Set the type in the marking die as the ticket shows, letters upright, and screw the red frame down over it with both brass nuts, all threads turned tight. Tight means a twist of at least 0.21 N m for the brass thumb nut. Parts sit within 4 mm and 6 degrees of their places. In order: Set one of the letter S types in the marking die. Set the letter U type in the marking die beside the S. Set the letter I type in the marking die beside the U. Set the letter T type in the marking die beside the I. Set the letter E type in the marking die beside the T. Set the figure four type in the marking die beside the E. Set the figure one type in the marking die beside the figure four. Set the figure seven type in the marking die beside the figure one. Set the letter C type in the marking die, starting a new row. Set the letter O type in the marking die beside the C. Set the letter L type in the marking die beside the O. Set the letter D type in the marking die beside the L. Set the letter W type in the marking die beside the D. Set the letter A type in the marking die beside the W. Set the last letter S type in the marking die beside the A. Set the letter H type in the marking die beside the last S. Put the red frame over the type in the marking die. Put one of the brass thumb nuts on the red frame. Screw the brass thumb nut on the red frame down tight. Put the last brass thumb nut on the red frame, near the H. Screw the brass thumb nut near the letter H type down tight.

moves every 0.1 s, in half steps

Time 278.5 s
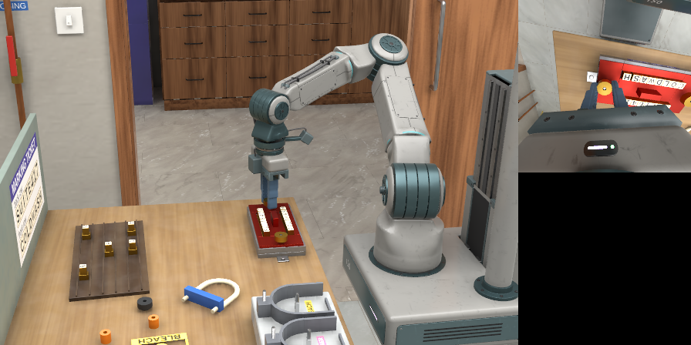C522 R503673623500600500529500404026e573600675

R500500502500626500500
R500500500500628500500
R500500500500628500500
R500500500502628500500
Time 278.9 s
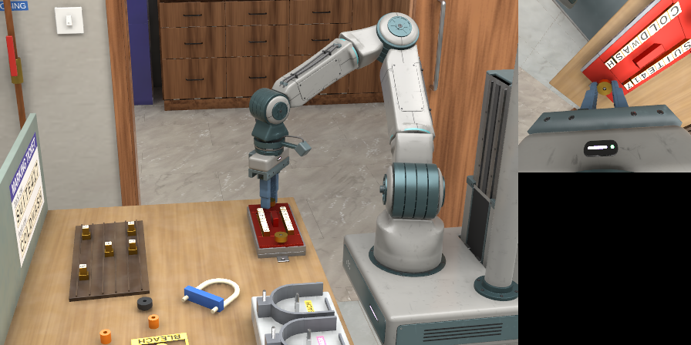C522 R503673623500600499444499417026e576585664

R500500500502626500500e504432422
R500500500502626500500
R500500500500628500500
R500500500502628500500
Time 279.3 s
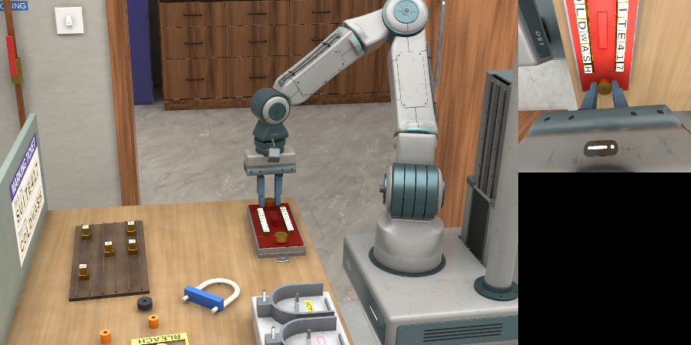C522 R503673624500600499400500493026e577572647

R500500500502626500500
R500500500502626500500
R500500500500626500500
R498498500500626500500
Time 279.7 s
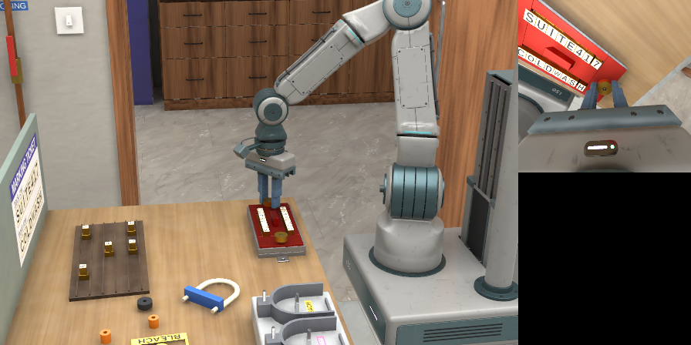C522 R503674623500600500433500574026e574562627

R498498500502626500500
R498498502502626500500
R498498502500626500500
R498498502500626500500
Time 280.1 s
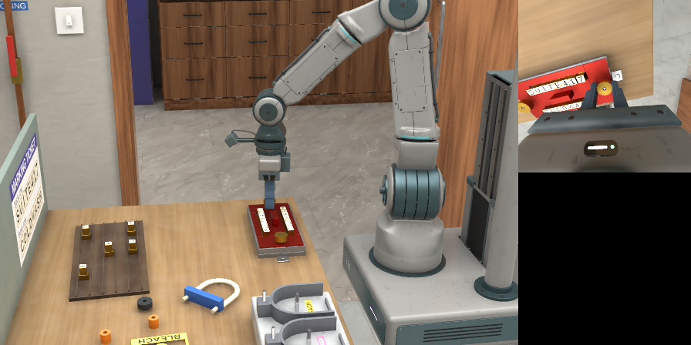C522 R503674623500600500516500599026e570558612

R498498502502626500500
R498498502502626500500
R498498502502626500500
R498498502500624500500
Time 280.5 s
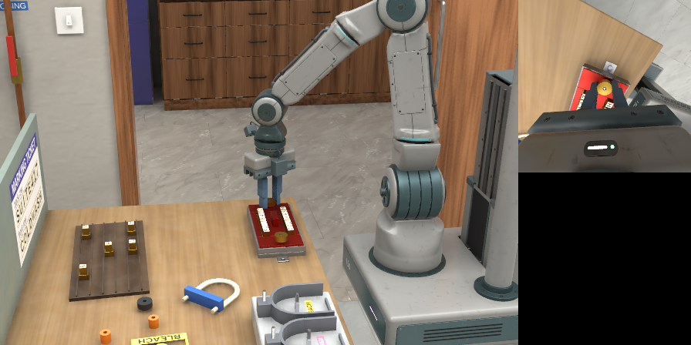C522 R503674623500600500587500549026e568558608

R500498504500624500500
R500498504502626500500
R500498504502626500500
R500498504502626500500e496498484
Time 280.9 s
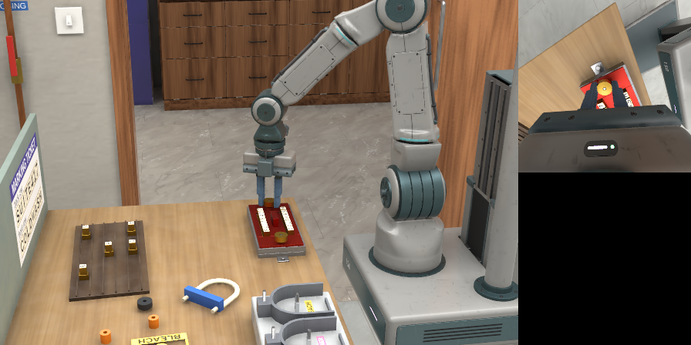C522 R503674623500600500593500463026e568558607

R502498504500626500500
R502498502500626500500
R502498502502626500500
R502498502502618500500
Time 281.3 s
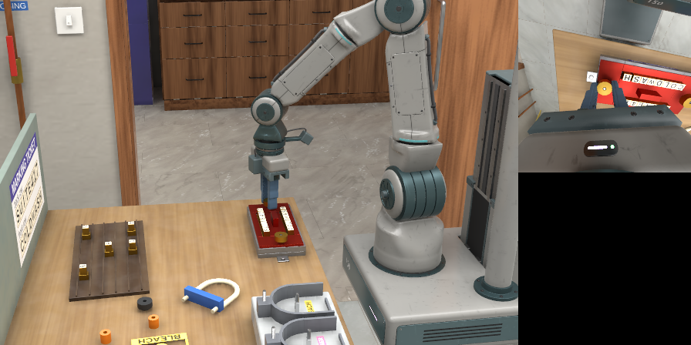C522 R503674623500600500529500404026e567558605

R502498502500576500500
R502498502500532500500
hold
hold
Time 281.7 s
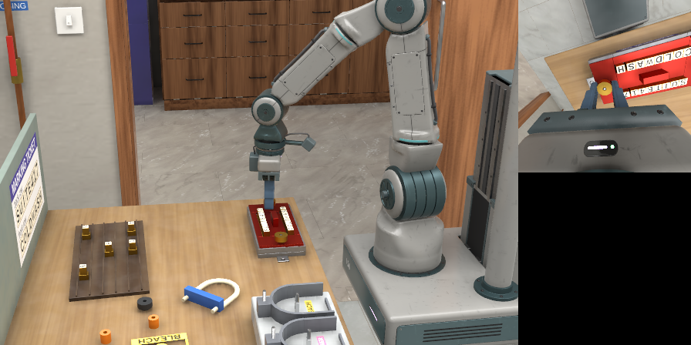C522 R503674623499600500495500400026e568557604

R502498502500500498510
hold
hold
hold
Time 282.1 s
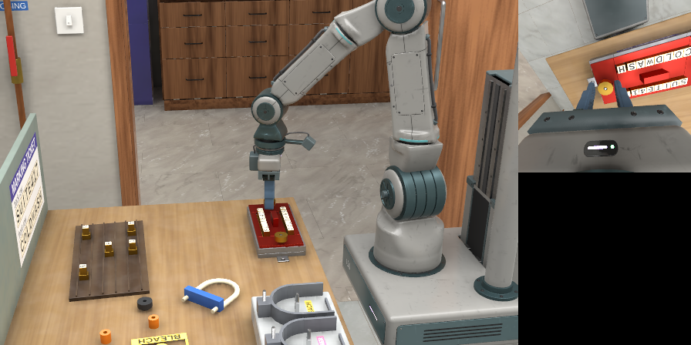C522 R503674624500600500495500400036e567557605

R500500498500492500500
R500500500500456500500
R502500500500416500500
R502500500500394500500
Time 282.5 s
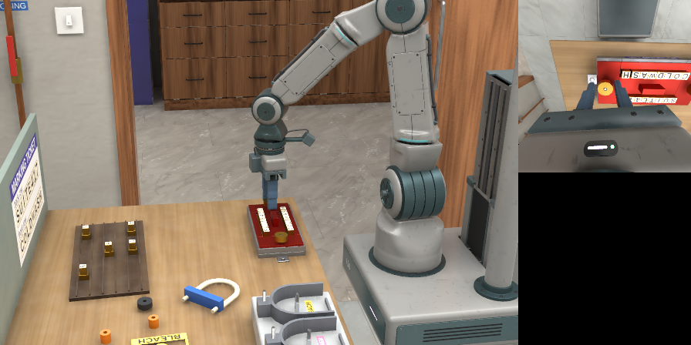C522 R503674624500600500533500406036e568557605

R500500500500390500500
R500500500500390500500
R500500500500390498500e500500506
R500500500500388498500
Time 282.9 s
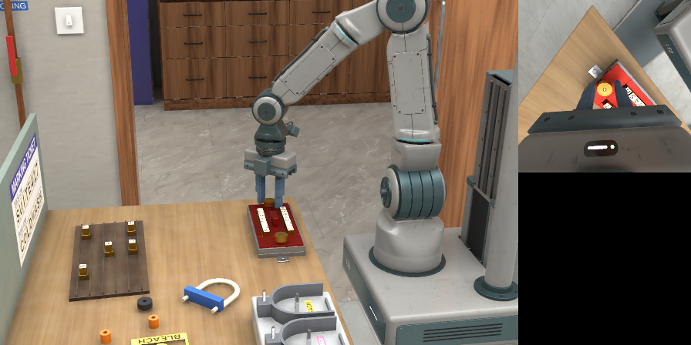C522 R503674623500600500590500457036e568558606

R498500500500396500500
R500500502500434500500
R500500500500472500500
hold
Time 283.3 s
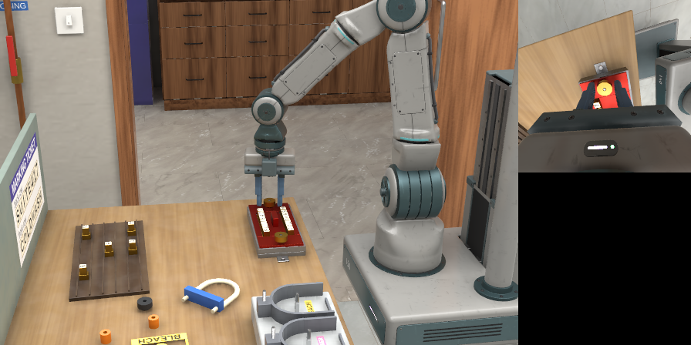C522 R503674623500600500600500495036e568558607

R500500500
hold
R500500500500502500465
R500500500
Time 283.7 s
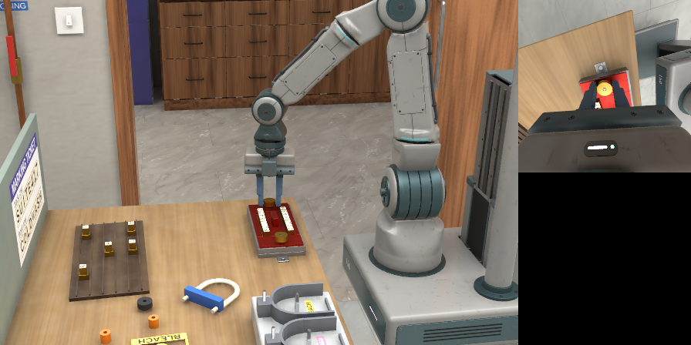C522 R503674623500600500600500495026e568558607

hold
hold
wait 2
R500500500500528500500
R500500500500552500500
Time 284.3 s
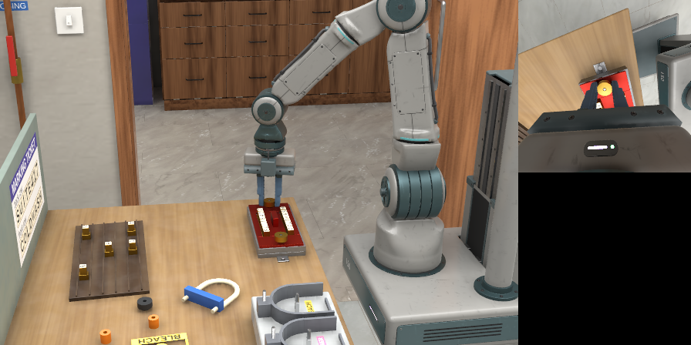C522 R503674623500600500599500490026e568558607

R500500500500544500500
hold
hold
hold
R500500500500502500510
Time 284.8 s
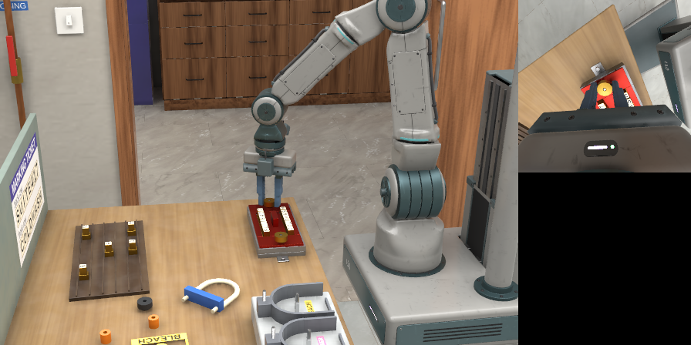C522 R503674623500600500596500471027e568558607

R500500500500502500508
hold
hold
R500490500
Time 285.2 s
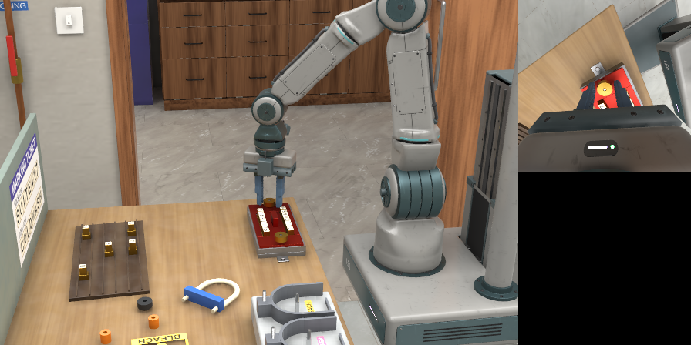C522 R503674623500600500596500471035e568558607

R500472500
R500454500
R500442498e508496412
R500430498e510500408
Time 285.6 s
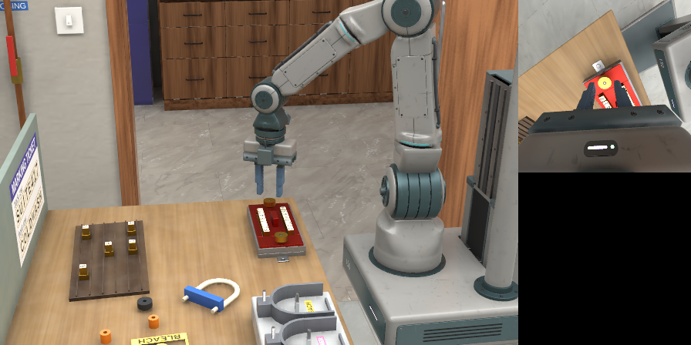C522 R503666623500600500596500470035e570557594

R500416500e514504410
R500408500e514508422
R500408500e513508438
R500420500e511506458
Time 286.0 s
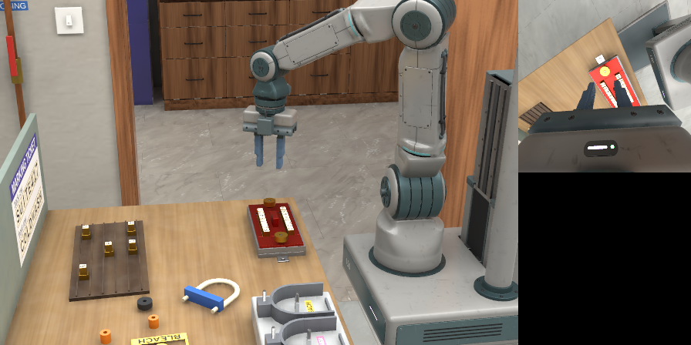C522 R503650623500600500596500471035e572558578

R502438502
R500462502
R500484502500500500500
hold
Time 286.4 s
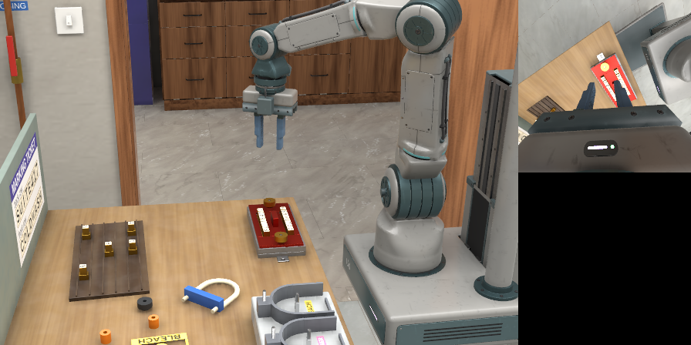C522 R503638623500600500596500471035e573559574

hold
R500500500
hold
hold
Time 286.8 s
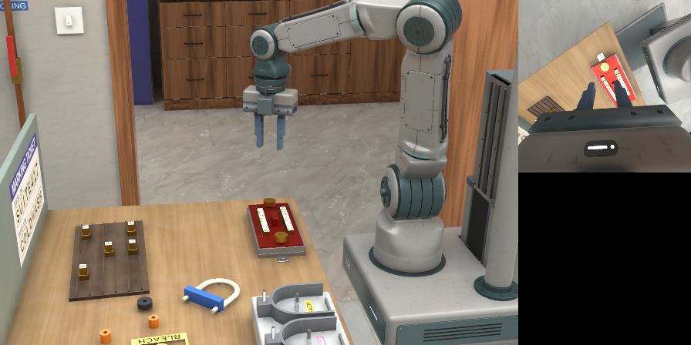C522 R503638623500600500596500471035e573559574

hold
hold
hold
hold
